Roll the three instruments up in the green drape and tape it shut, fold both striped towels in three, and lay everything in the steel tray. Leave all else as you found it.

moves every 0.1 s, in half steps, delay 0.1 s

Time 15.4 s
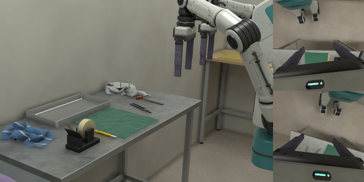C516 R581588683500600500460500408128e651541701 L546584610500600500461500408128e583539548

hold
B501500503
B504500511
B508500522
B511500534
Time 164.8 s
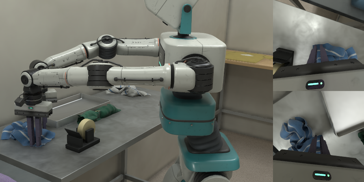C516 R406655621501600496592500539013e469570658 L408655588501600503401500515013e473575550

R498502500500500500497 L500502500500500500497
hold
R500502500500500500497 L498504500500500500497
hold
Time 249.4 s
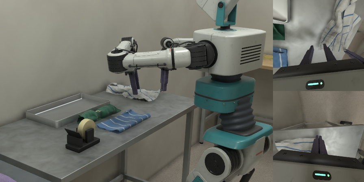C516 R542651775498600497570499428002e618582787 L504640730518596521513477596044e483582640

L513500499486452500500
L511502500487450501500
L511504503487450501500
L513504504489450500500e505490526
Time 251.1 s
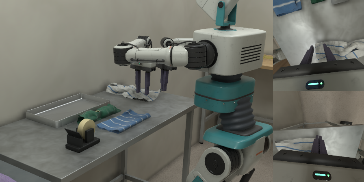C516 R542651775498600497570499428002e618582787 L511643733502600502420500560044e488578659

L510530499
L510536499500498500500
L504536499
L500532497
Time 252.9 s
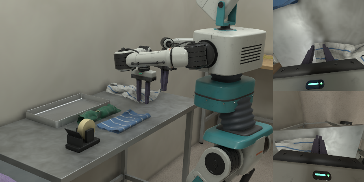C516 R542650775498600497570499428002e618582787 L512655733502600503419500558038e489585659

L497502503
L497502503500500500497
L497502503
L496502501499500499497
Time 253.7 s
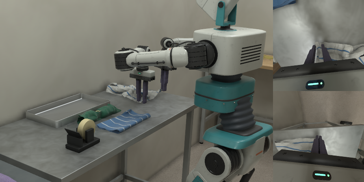C516 R542650775498600497570499428002e618582787 L511655734502600502419500558026e489584660

L497502503
L497502503500500500497
L497502503
L499502501500500500497
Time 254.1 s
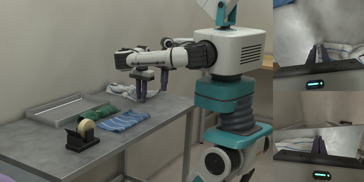C516 R542650775498600497570499428002e618582787 L510655734502600503419500558020e489584660

hold
L500502500500500500497
hold
L500502500500500500497
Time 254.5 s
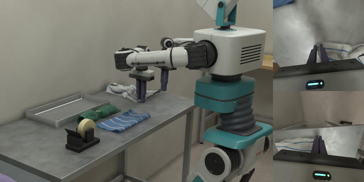C516 R542650775498600497570499428002e618582787 L510655734502600503419500558015e489584660

hold
L500502500499500499497
hold
L500502500500500500497
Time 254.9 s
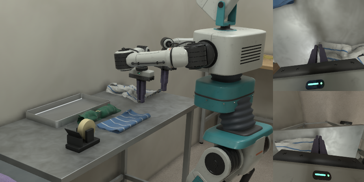C516 R542650775498600497570499428002e618582787 L510655734502600503419500558009e489584660

hold
hold
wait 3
R500492500501496501500 L500494500500504500500
R500482497501490501500 L499482501500506500500
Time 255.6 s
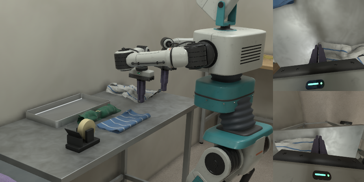C516 R542650775498600497570499428002e618582787 L510655734502600503419500558004e489584660

R501470496500486500500 L499468501500508500495
R503462497500486500500 L499460501500510500500
R503452500503492503500 L496450504503508503500
R501444499504500507500 L494442503506506506500
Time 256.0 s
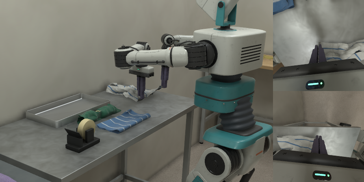C516 R542644775498600498576501435002e618580788 L509649735502600503423500563004e489581660

R503440497507504507500 L494436503507504507500
R503438497507504507500 L496438501506504509500
R501438499506502506500 L497438503506504509500
R503438500506502506500 L497436503507504507500
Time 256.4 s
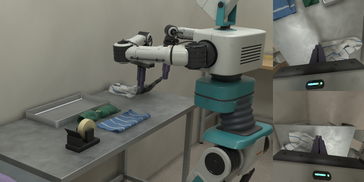C516 R543631774492600503575508434002e621574789 L508636735497600508425492566003e487575659

R501434499507504507500 L496434501507504507500
R501430499507504507500 L496430501506502509500
R501424501508502509500 L497424503507502510500
R501420501510502510500 L500420503510502510500
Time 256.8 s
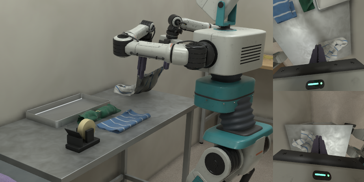C516 R543616774487599508572515433002e622567789 L507621736491599513427484567003e487568658

R501416499510502510500 L499416501510502510500
R501416499508502509500 L497416500508502509500e506452494
R501416499508502509500e511442492 L499416501508502509500
R501416499508502509500e514434489 L499416501508502509500
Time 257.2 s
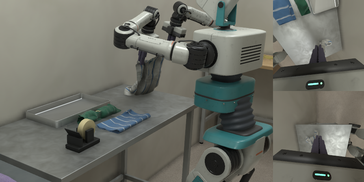C516 R544598774479597515570526433002e623559789 L507602736484597520430474567003e488558657

R501418499510500510500e514440486 L500418500508502509500e511442489
R500422497510500510500e516442485 L500420500508502511500e514438486
R503422497507502510500e517444483 L501422499510500510500e514446486
R504424496507500510500e519444479 L503426497508500509500e519444482
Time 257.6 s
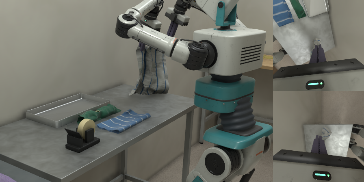C516 R544579774472593523567535435002e627545786 L507584736477594527433465566003e490546655

R504428496508500509500e516452479 L501428496508500509500e520448483
R504428496508500509500e514454477 L504428496508500509500e520450483
R501432496508500509500e517454478 L504432496508500509500e521450479
R504440496508500509500e511464480 L506440494508500509500
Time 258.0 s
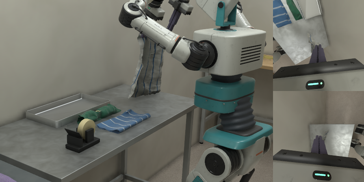C516 R545563773466590528564544437002e630533781 L508567735471590533436456563003e495534651

R504454496506500506500e507478487 L504454496507500507500
R501468499504500504500 L503470497504500504500
R500484500 L500484500
hold
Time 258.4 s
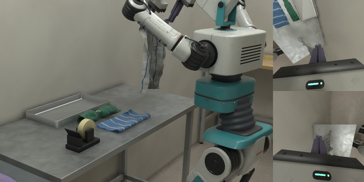C516 R546552772462587532562550439002e632527778 L509556734467587537438450561003e498528649

L500500500
hold
hold
hold
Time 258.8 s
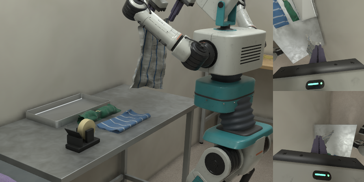C516 R546551772462587532562550439002e632527777 L509556734467587537438450561003e498528649

hold
hold
hold
hold
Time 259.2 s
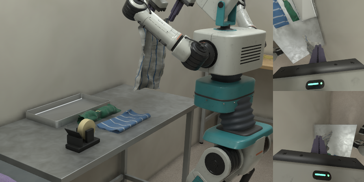C516 R546552772462587532562550439002e632527778 L509556734467587537438450561003e498528649

hold
hold
hold
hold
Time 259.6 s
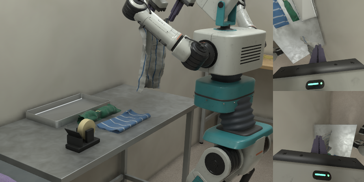C516 R546552772462587532562550439002e632527778 L509556734467587537438450561003e498528649

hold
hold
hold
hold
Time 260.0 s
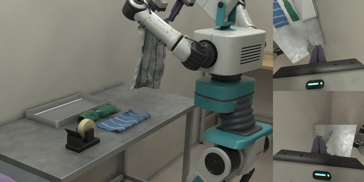C516 R546552772462587532562550439002e632527778 L509556734467587537438450561003e498528649

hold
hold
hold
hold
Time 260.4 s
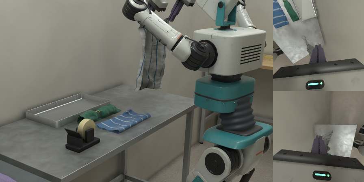C516 R546552772462587532562550439002e632527778 L509556734467587537438450561003e498528649

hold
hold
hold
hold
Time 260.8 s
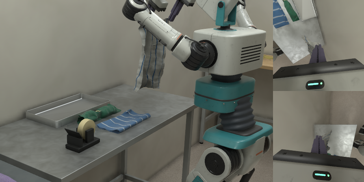C516 R546552772462587532562550439002e632527778 L509556734467587537438450561003e498528649

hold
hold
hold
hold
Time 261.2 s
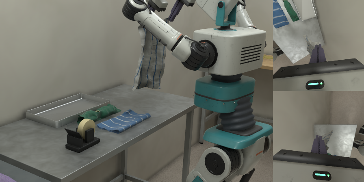C516 R546552772462587532562550439002e632527778 L509556734467587537438450561003e498528649

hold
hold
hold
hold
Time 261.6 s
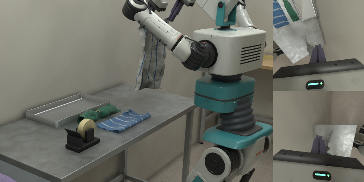C516 R546552772462587532562550439002e632527778 L509556734467587537438450561003e498528649

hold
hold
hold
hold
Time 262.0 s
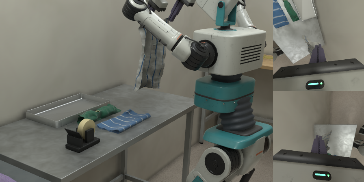C516 R546552772462587532562550439002e632527778 L509556734467587537438450561003e498528649

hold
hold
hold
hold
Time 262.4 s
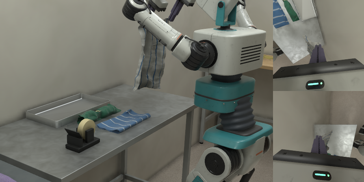C516 R546552772462587532562550439002e632527778 L509556734467587537438450561003e498528649

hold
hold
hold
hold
B496500503
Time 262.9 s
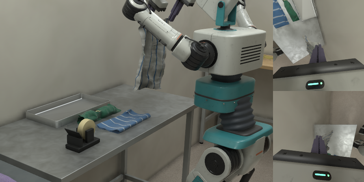C516 R546552772462587532562550439002e632527778 L509556734467587537438450561003e498528649

B485500511
B469499523
R502496493 L504496493 B456499533
B449499538
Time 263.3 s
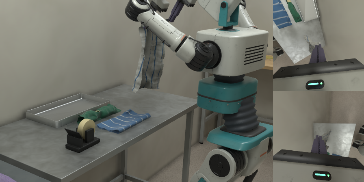C516 R546552766461587530564549441002e633527774 L511556727466587536436451559003e503528640

L500498497 B448498539
B452498535
B463499528
B478499517
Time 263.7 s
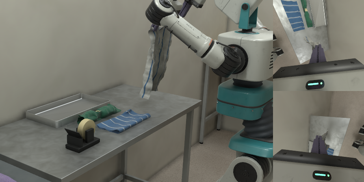C516 R551551744458587527570550448002e637527761 L520556702462586533430450551003e524528613

R496502505 B493500506
R497504507
L498502504
hold
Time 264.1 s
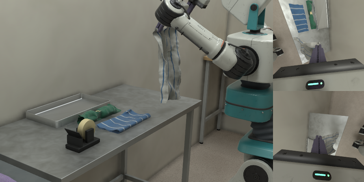C516 R554552736457587525572550451002e638527757 L524556692460586531428450548003e529528606

hold
hold
hold
L500500500
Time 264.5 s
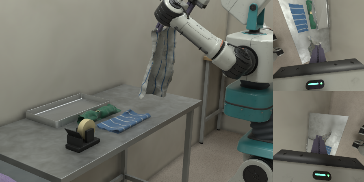C516 R554552736457587525572550451002e638527758 L524556693460587531428450549003e529528607

R505500497 L505500497
R515500490499500498500e515488497 L515500490499500498500e508486487
R528500481498500497500e524480493 L527500479498500497500e518472476
R543500471498500497500e533478492 L542500469498500497500e522468468
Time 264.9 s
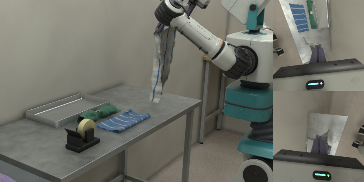C516 R555552735457587525572549451002e639526757 L526556692461587530428451549003e530526605

R550502466497500495500e536478493 L551504465497500495500e520472469
R553504464496498493500e537476490 L553506464496498493500e523472470
R551506465496498493500e535478488 L551506465496498493500e523476473
R550508466494500492500e526486492 L549508465494500492500e521478474
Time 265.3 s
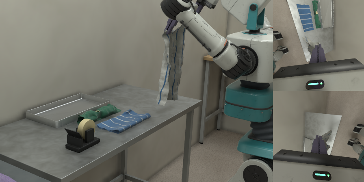C516 R565552728460589523574546451002e647521755 L536557684464589528426454550003e535520599

R548510467494500492500e520490494 L548510467494500492500e519482478
R545512470494500492500e524488493 L545512470494500492500e515486483
R544516472494500492500e526488492 L543516471493500490500e517486482
R541520472493500490500e518494498 L541520472493500490500e515486483
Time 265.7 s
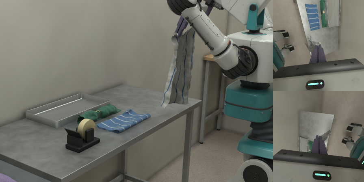C516 R576554721465592519576540449002e653518754 L547559677468591525424460551003e539516593

R536528475492500488500 L536526475493500490500e505496489
R525538483491500487500 L525538483492500488500e492508498
R515546490491500487500 L515548490493500486500e485514506
R507552496492500488500 L507552496491500487500
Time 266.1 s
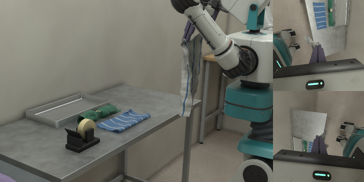C516 R584561716472595514579531447002e656519754 L555565672476595520421468553003e540515591

R502554499493500490500 L503552498492500488500
R500552500494498492500 L503552501494500492500
R500552500494498492500 L500552500494500492500
R500554500494500492500 L500554500493500490500
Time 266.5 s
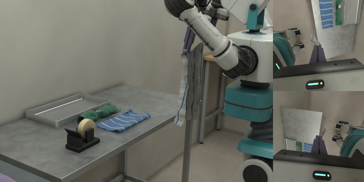C516 R585572715480598509581522446002e653522758 L556577671484598515419478554003e536518593

R498556501493500490500 L497556502495500489500
R495558503493500490500 L495560503493500490500
R493558504493500490500 L493558504494500492500
R492554506494500492500 L492554506494500492500e486520512
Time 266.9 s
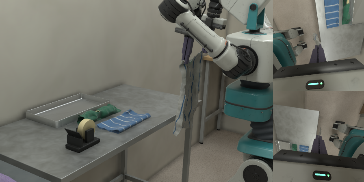C516 R584585715487599504583513445002e650527761 L555590672491599510418487555003e531524596

R492546506496500493500 L491544504494500492500
R493534504497500495500 L493532504497500495500
R495522503498500497500 L495522503498500497500
R498508501499500498500
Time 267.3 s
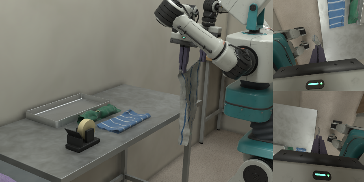C516 R583595716493600501583506445002e646532763 L553600673497600506417494556003e529528599

L500502500
hold
hold
hold
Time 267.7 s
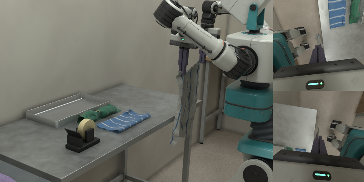C516 R583597716494600500583505445002e646532763 L553601673498600505417495556003e528529599

hold
hold
hold
hold
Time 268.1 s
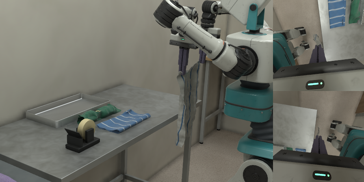C516 R583596716494600500583505445002e646532763 L553601673498600506417495556003e528529599

hold
hold
hold
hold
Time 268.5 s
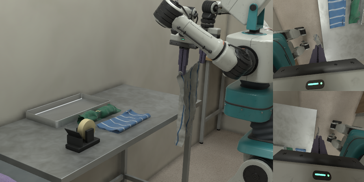C516 R583596716494600500583505445002e646532763 L553601673498600506417495556003e528529599

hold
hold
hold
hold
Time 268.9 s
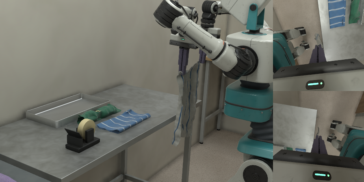C516 R583596716494600500583505445002e646532763 L553601673498600506417495556003e528529599

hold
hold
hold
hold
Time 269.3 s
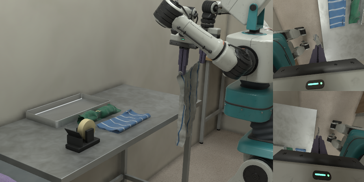C516 R583596716494600500583505445002e646532763 L553601673498600506417495556003e528529599

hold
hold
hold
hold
